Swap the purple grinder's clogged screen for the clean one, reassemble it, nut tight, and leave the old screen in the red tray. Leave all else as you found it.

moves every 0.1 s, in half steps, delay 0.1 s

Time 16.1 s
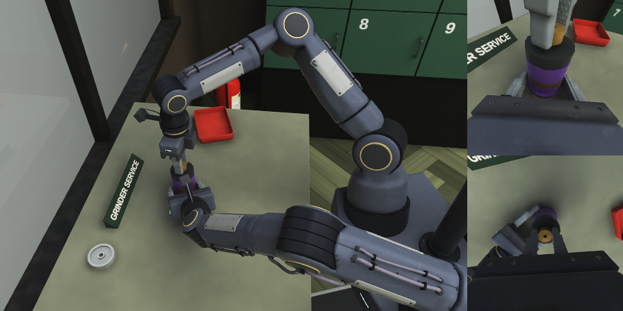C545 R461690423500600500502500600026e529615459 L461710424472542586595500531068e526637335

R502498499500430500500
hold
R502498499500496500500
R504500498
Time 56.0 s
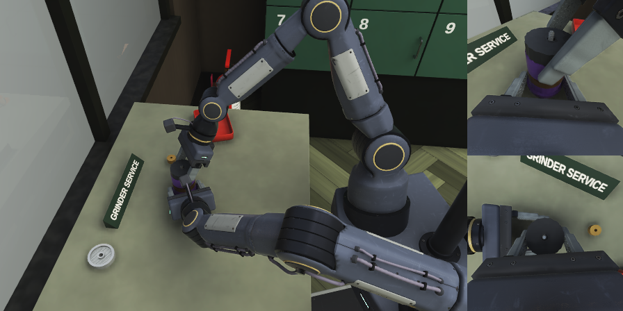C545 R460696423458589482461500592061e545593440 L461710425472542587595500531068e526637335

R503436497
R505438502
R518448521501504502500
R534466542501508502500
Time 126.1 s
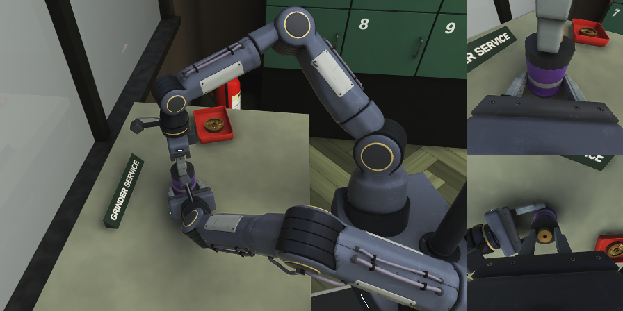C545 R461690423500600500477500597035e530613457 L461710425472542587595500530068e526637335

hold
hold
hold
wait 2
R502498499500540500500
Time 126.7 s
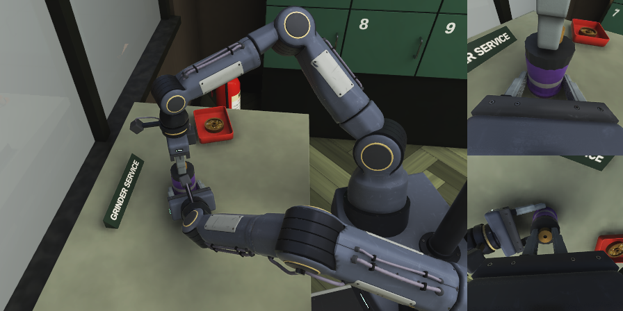C545 R461690423500600500477500597025e530613457 L461710425473541587595500530068e526637335

R502498499500582500500e500492491
R502498499501600502500
R504498498501602502500
R504498498500600500500
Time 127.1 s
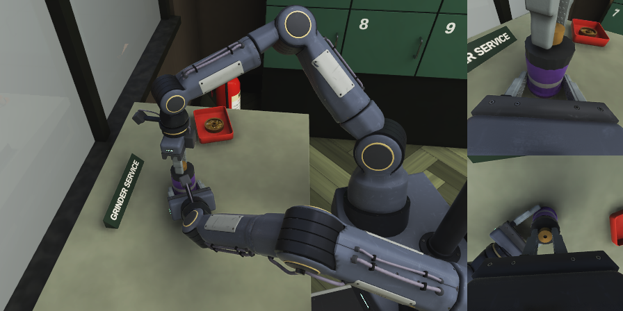C545 R461690423500600500532500595025e530610454 L461710425473541587595500530068e526637335

R503498497500602500500
R503498497501602502500
R503498497501600502500
R501498497500600500500e499494487
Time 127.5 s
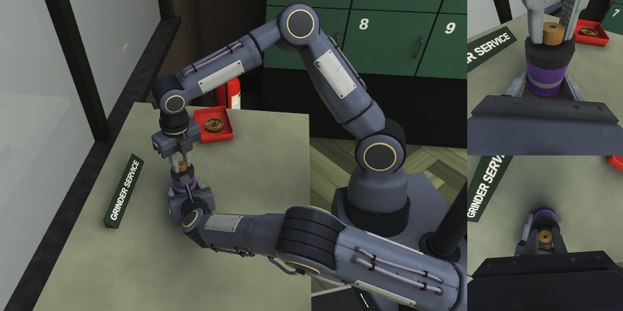C545 R462690424500600500587500549025e531607451 L461710425472541587595500530068e526638334

R501498497500594500500
R501498497501560502500
hold
hold
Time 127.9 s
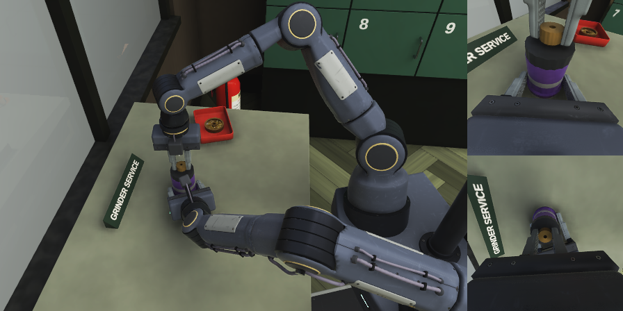C545 R462690424500600500600500497025e531606449 L461710424472541587595500531068e526638335

R501498497501500502500
hold
R501498497501506502500
R501498497501540502500
R501498497501578502500
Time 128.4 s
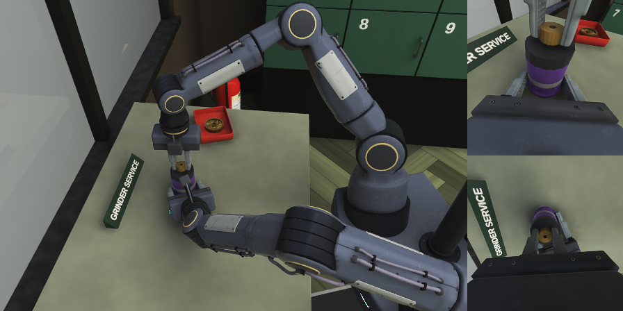C545 R462690424500600500600500492025e532605448 L461710424472542587595500531068e526637335

R500498496501598502500
R499498498501606502500
R498498501500612500500
R498498501500612500500
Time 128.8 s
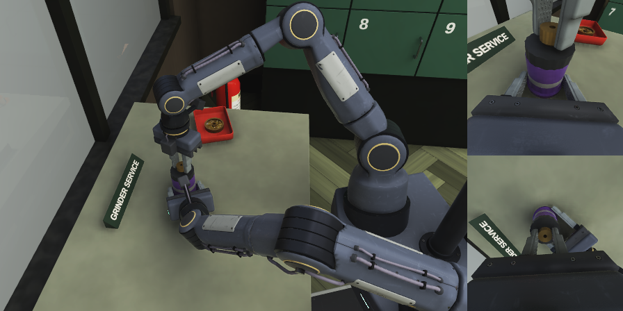C545 R462690423500600500575500434026e532603444 L461710424475542587596500528068e526638335

R498498501501612502500
R499498503501612502500e501494487
R501498502501610502500
R501498502501606502500
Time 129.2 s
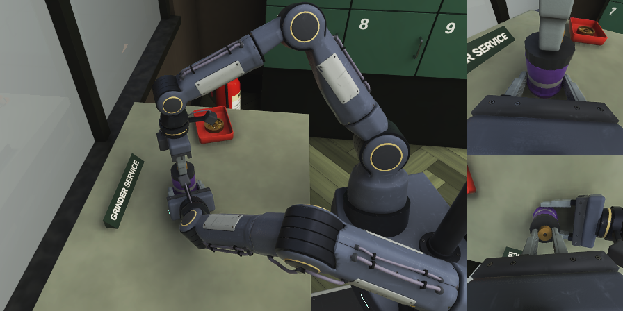C545 R461690423500600500512500401027e532602441 L462710424476542587596500527068e526638336

R503498501501572502500
R502498499500532500500
hold
hold
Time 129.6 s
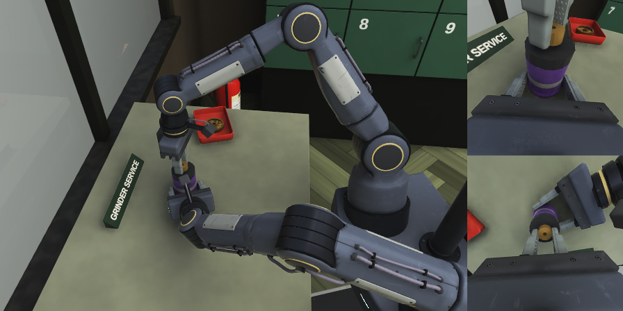C545 R461690423500600500475500403025e532601440 L462710424476542587596500527068e526638336

R502498499500510500521
hold
hold
hold
hold
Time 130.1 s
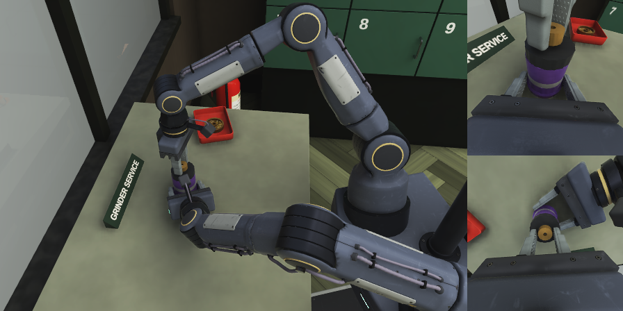C545 R461690423500600500472500404046e532601440 L462710424473542587595500530068e526637335

hold
hold
hold
R503486497 L502500499500500500527
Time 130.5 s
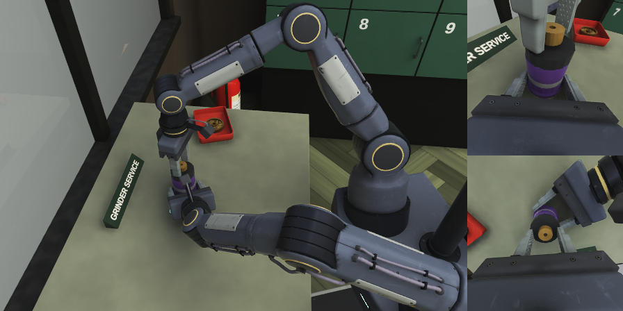C545 R461690423500600500471500404046e532601440 L461710424473542586595500531068e526637335

R504472498 L502498499
R507452497501500502500
R513442499501500506500 L502496499
R527438497502500525500
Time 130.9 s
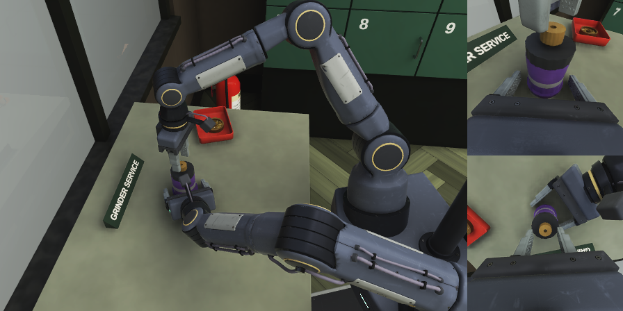C545 R462682423498600500471499404046e536598440 L461710425473542586595499531095e526637335

R542442497504500544500 L503494497
R555442495505500555500 L508490488
R555446495504500553500 L509484476
R543458494501498541500 L513476461e507468475
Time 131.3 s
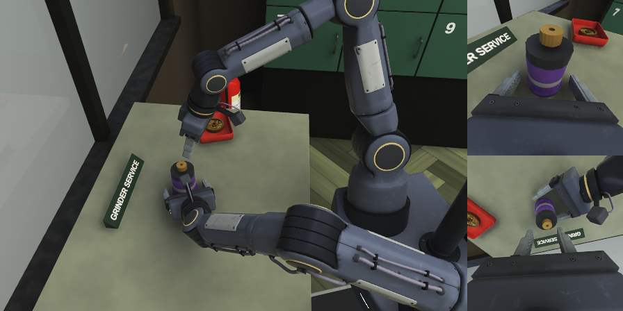C545 R472670423464593503472492404046e563587442 L462709422473542586595500530095e527635333

R529474496501498526500 L516468451
R514488498 L518462446
L520454445
R503498497500500500500 L520442445
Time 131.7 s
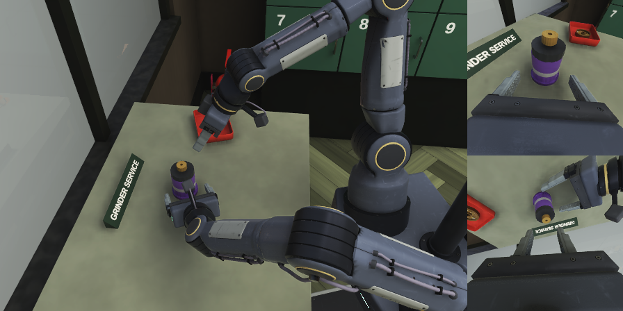C545 R475667422453588503474489404046e572585443 L465701412472542586595500531095e529625325

L518438446
L516448458
L512466473
L506486489
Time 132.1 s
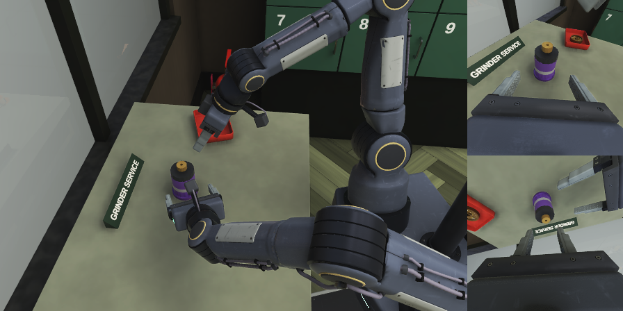C545 R475667422453588503474489404046e572585443 L468691403472542586595500531095e535616319

L502494495
L502498499
hold
hold
